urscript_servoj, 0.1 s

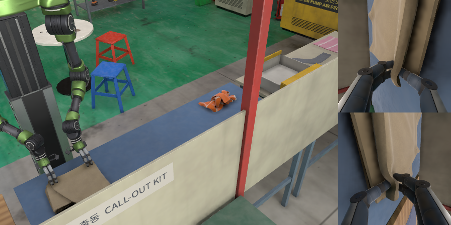R joints -33 -24 92 -11 -54 38, 386 -121 58, 84 0 -55, 55 0 84, 0, tips 0 -13 142, 12 4 145, -12 4 145. L joints -40 -21 90 -13 -57 46, 387 86 58, 84 0 -55, -55 1 -84, 0, tips 0 10 142, 12 -7 145, -12 -8 145. Torso joints 818. Base. Camera 1717 -305 1367, -65 47 -60, 61 79 -4
servoj([-0.5687, -0.4172, 1.6063, -0.1929, -0.9471, 0.6663]) # right
rq_move(255) # right
set_thumb([0.000, -0.013, 0.142]) # right
set_index([0.012, 0.004, 0.145]) # right
set_middle([-0.012, 0.004, 0.145]) # right
servoj([-0.7065, -0.3656, 1.5743, -0.2284, -0.9953, 0.8029]) # left
rq_move(254) # left
set_thumb([0.000, 0.010, 0.142]) # left
set_index([0.012, -0.007, 0.145]) # left
set_middle([-0.012, -0.008, 0.145]) # left
set_torso([0.818])
set_base([0.000, 0.000, 0.0000])

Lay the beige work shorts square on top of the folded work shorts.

servoj([-0.6056, -0.4367, 1.5996, -0.2171, -0.9150, 0.7204]) # right
set_thumb([0.000, 0.013, 0.127]) # right
set_index([0.012, -0.017, 0.132]) # right
set_middle([-0.012, -0.019, 0.132]) # right
servoj([-0.7442, -0.3828, 1.5693, -0.2499, -0.9728, 0.8563]) # left
rq_move(255) # left
set_thumb([0.000, -0.015, 0.127]) # left
set_index([0.012, 0.017, 0.133]) # left
set_middle([-0.012, 0.015, 0.133]) # left
set_base([0.000, 0.000, -0.0001])
